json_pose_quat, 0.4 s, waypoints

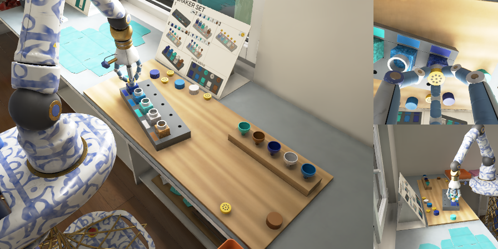R 441 224 99, 3 2 -100, 43 90 3, 23, tips 0 -18 145, 17 10 145, -18 10 145. Base. Camera -40 -661 798, 47 55 -69, 75 -66 -2
{"arm": {"position": [0.441, 0.224, 0.099], "rotation": [0.010, 0.219, 0.976, 0.013], "gripper": 0.023, "thumb": [0.000, -0.018, 0.145], "index": [0.017, 0.010, 0.145], "middle": [-0.018, 0.010, 0.145]}, "base": [0.000, 0.000, 0.000]}

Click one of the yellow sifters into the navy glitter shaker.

{"arm": {"position": [0.441, 0.224, 0.105], "rotation": [0.008, 0.219, 0.976, 0.011], "gripper": 0.009, "thumb": [0.000, 0.008, 0.129], "index": [-0.016, -0.010, 0.120], "middle": [0.016, -0.010, 0.119]}}
